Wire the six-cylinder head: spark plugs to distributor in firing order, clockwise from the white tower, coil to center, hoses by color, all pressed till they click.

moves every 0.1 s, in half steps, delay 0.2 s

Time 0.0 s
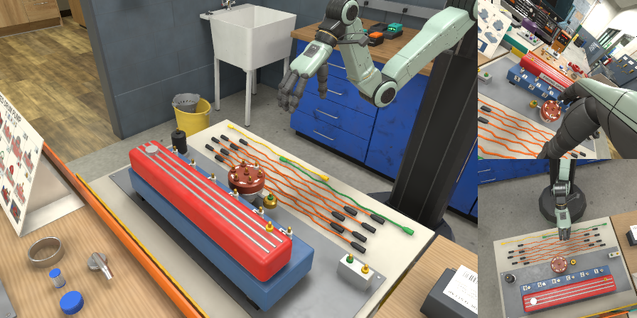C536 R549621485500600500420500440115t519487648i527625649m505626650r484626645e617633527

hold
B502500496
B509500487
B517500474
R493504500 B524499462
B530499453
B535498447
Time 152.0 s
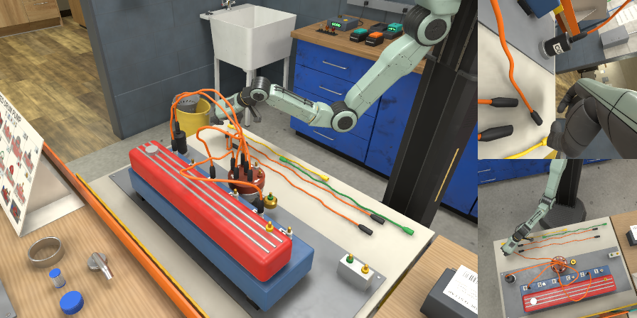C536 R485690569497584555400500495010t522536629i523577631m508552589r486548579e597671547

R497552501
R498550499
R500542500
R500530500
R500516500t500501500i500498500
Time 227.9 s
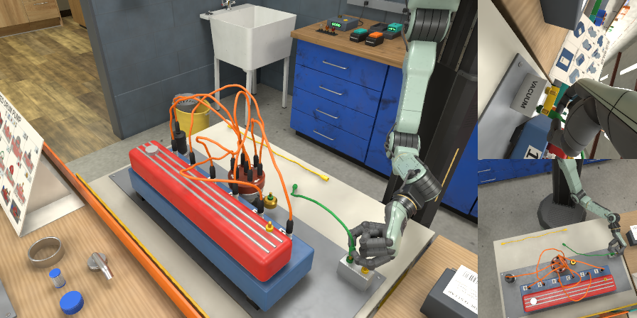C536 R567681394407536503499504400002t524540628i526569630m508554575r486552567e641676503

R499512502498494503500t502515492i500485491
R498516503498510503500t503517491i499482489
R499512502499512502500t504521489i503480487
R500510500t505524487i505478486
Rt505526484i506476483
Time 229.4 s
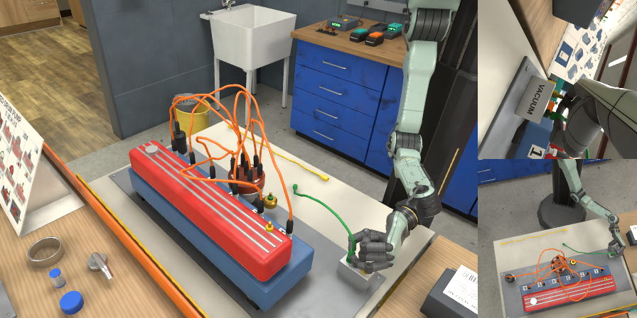C536 R567684394403526496502493400001t520542627i525569630m508554576r486552567e643679509

R496520500502510501500
R495520497503534499500
R494520499503538499500
R496520500502514501500
R496520500503482502500
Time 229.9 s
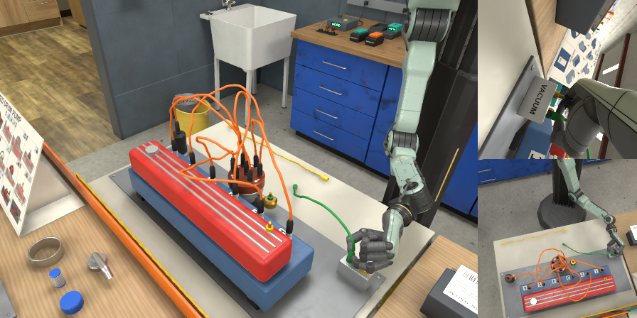C536 R567685394404526504494492400001t519542627i525569629m508554576r486552567e643677505

R496520502504464500500
R496516502504476498500
R496512500508508493500
R498506499511522493500
R500498500
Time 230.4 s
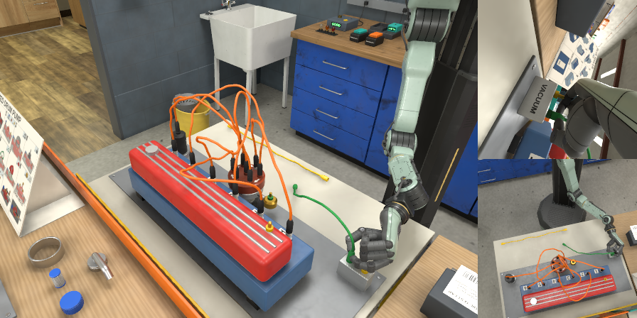C536 R567685394404528492506494400001t520542626i525569630m508554576r486552567e642679510

R500496500504504498500
hold
hold
R500498500502500501500
hold
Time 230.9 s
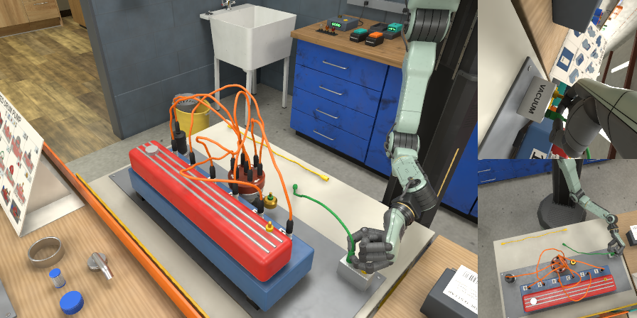C536 R567684394405531499501497400001t521542627i525569630m508554576r486552567e642678507

Rt502515492i503485491
Rt499500500i500499500
Rt500499500i501500500
Ri500501500
Rt500500499
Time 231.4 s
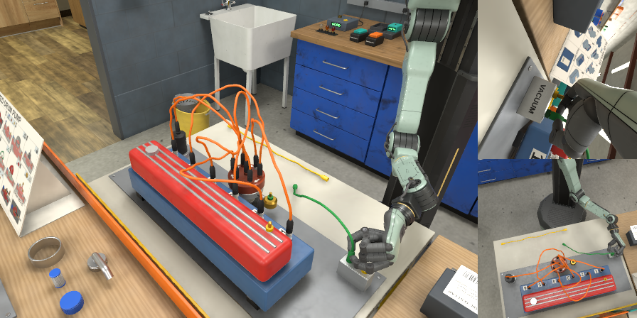C536 R567684394405531499501498400004t521539628i525570631m508554576r486552567e642678507

Rt500500499i500500499
Rt500496499i500504499m500500501r500500501
Rt501494501i499507500m500499506r500498506
Ri499507500m500499507
Rt501499502i499503501m500500507r501499506
R506496501t501502501m500500507r501499507
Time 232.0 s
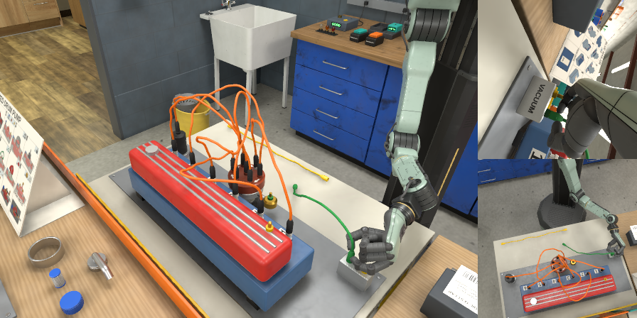C536 R567684394405531499501498400012t522534628i524577630m508553581r486550571e642678507

R515486502t500502500m499499506
R539472509m499499505r500499505
R573456521t500501500
R583452541496508495500
R560460564487520486500
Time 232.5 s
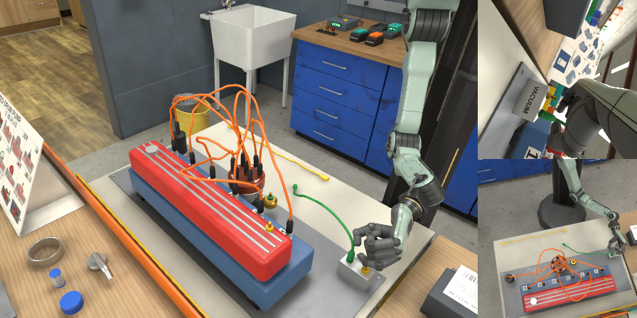C536 R579677397405531499500497400010t522535629i523578631m507552589r487548579e645679509

R520480581478530478500
R476500590470540471500
R448512595466548467500
R442516593463550467500
R445516593464550470500
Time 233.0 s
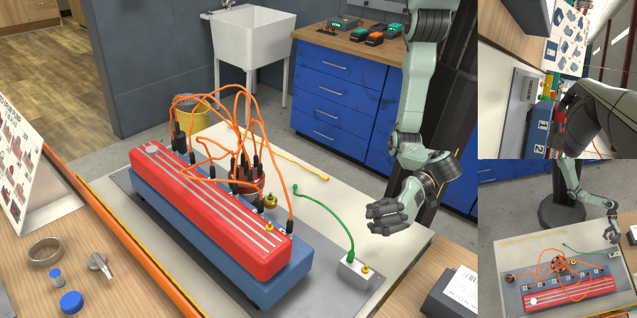C536 R577675421419556517465477409010t522536629i523578631m507552589r487548580e648682517

R444516594464552470500
R445516593464552470500
R445516593463552472500
R445518591464552475500
R447518592466552476500
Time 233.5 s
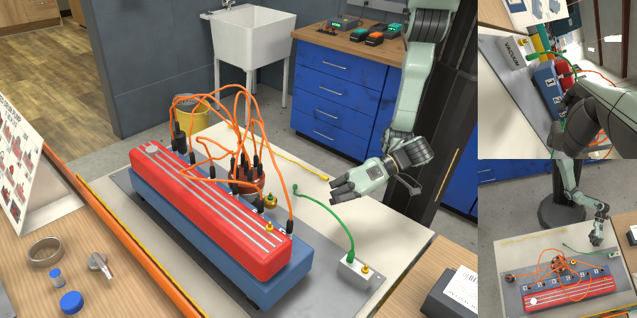C536 R565680444446580524425467442010t522536629i523578631m507552589r487548580e644684522

R448520590465552477500
R448520590465554477500
R448518590464554479500
R450518587464554479500
R458518577469548482500
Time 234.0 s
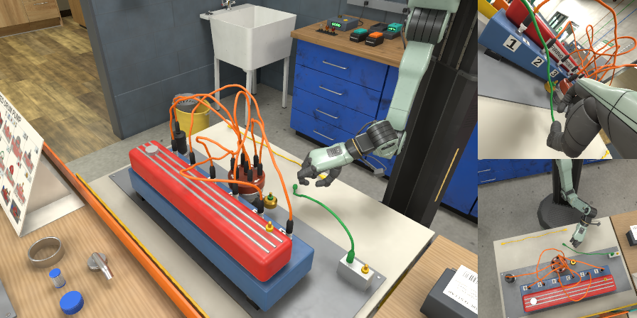C536 R553686468475596512403475497010t522536629i523578631m507552589r487548580e638684527

R470512557479536488500
R483506534488522493500
R492502514
hold
hold
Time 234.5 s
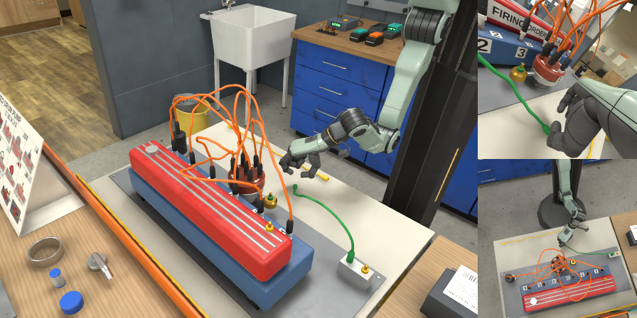C536 R546689481487599498405488528010t522536629i523578631m507552589r487548580e634684529

hold
R500514500
R500528500
R500542500498498499500
R501550498
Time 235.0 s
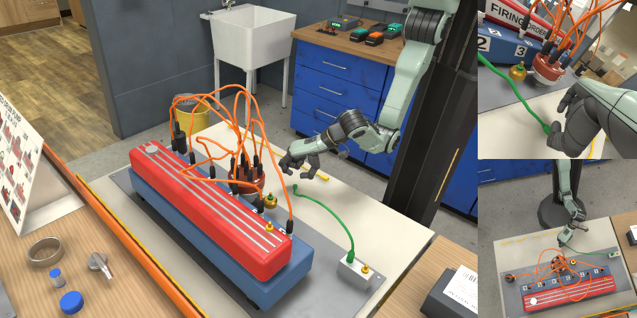C536 R546694481487599499405488527010t522536629i523578631m507552589r487548580e635684530

R500548500499498502500
R500538500
R500526500
R502516501t500501500i500498500
R500508500t500504500i501495500
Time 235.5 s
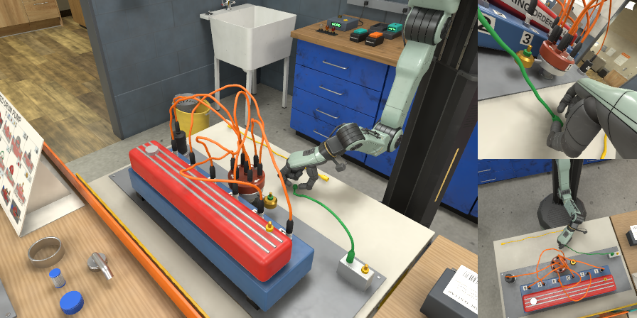C536 R546704481487599498404488526010t522536629i523578631m507552589r487548580e639686535

R500504500
R500502500i501495500
R500502500t500502500i500495500
Rt500499500i500499500
Rt501508495i502489494m500500499r500500498
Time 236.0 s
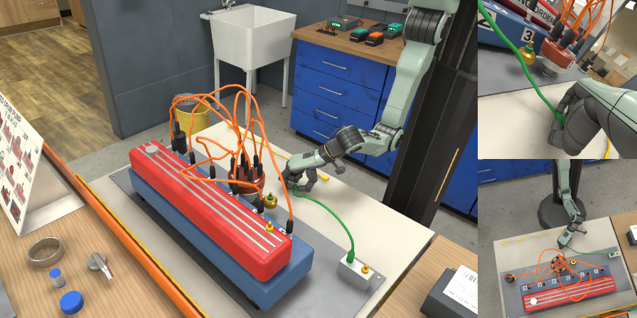C536 R546705481487599498404488526004t522539629i524572631m507552589r487548580e640686535

Rt502520488i504480486m501500496r500500496
Rt504529481i506473480
Rt504527483i505475482m500500496r500500496
R500498500t505528484i505473481m500500496r500500497
R500482500m500500496r500500497
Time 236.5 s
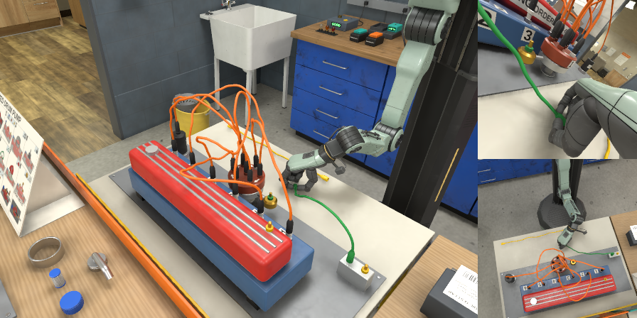C536 R546705481487599498404488526000t521542626i525569629m508552585r487549575e640686535

R500462500i506472481m500500496r500501497
R499436497497502501500m500500496r500501497
R498418492495508504500
R495428476483520513500m500500497r500501497
R492452461472534525500
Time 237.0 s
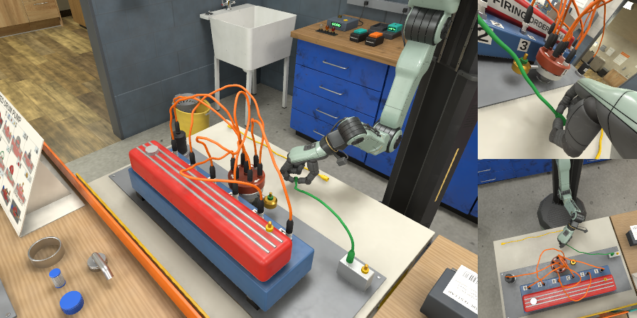C536 R546692480485599496405487529000t521542627i525569630m508552579r487550571e636684531

R490466453466540531500m500501498r500501498
R490468453463540532500r500501498
R490470453463538532500
R488470452463538532500
R488470452461538531500
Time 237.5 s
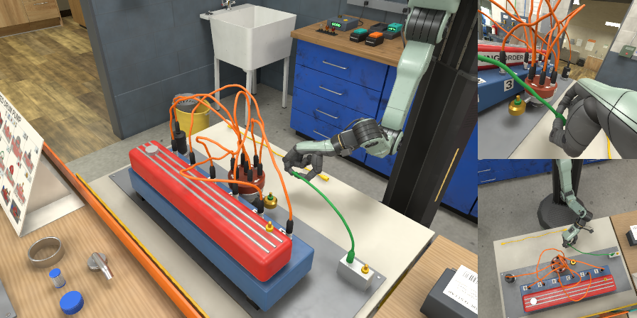C536 R541680466451584476430478568000t521542627i525569630m508553576r487551567e636683525

R489472455460536533500
R489470455462536534500
R486470455462536534500
R478472458462532534500
R466476462467528529500
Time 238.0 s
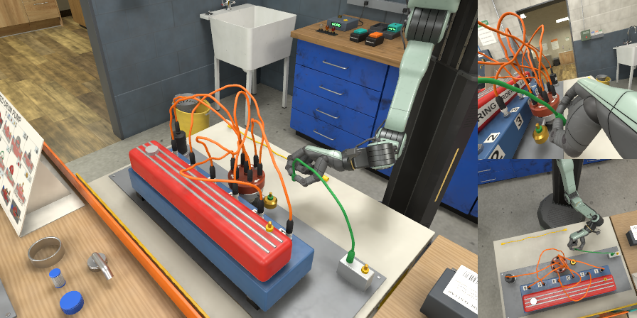C536 R537671454422556473461489592000t521542627i525569630m508553576r487551567e634679513

R444490477480518519500
R427504495492508507500
R439512502
R464514502
R485508503
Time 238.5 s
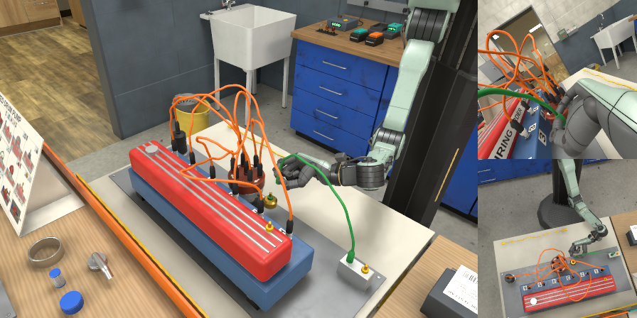C536 R521669449411539478476500597000t521542627i525569630m508553576r487551567e626672503

hold
hold
Rt507527484i507472479m500501499r500501500
R500502500
R500510500497504501500
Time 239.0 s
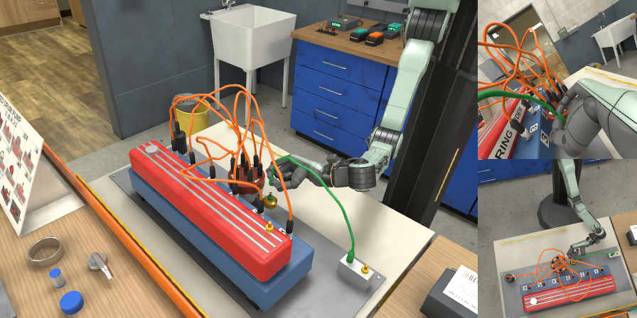C536 R520670450411540478476500597000t521542627i525569630m508554576r487551567e625672503

R498520499495506501500
R498526499495506501500
R498530499496506500500
R498526499498508499500
R500518500500510500500
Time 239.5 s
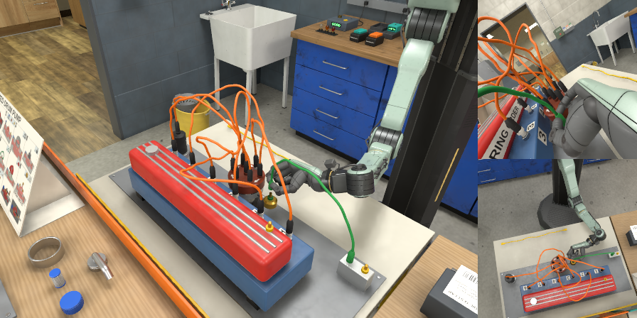C536 R520676450410538480480503598001t522542627i524569630m508554576r487552567e624671502

R500514500500498500500
R500512500500484500500
R501510503501494503500
R500514500502510504500
R498510496503512502500
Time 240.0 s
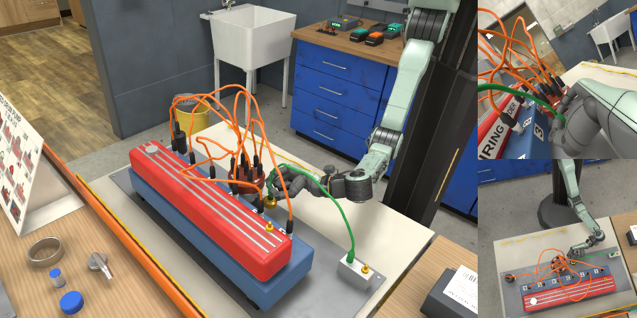C536 R520679450409537479479503598001t523542627i524569630m508554576r487552567e625672503

hold
R498504499
hold
hold
hold
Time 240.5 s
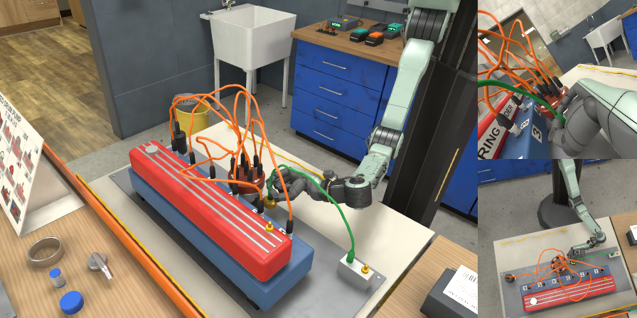C536 R519680450408536485484501599001t523542627i524569630m508554576r487552567e624670501

hold
hold
R497512501500492504500
R497520501499488509500
R497524498502504508500
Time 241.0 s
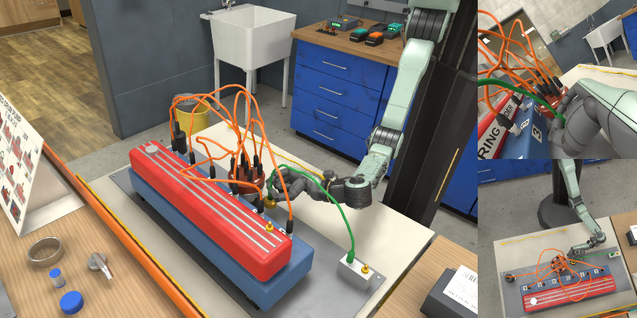C536 R519680450408535482482501598001t523542627i524569630m508554576r487552567e624671502

R495526497503524506500
R495526497502510504500t503527485
R494522499502480501500t502528483i506473480
R495518501501462498500
R496518500
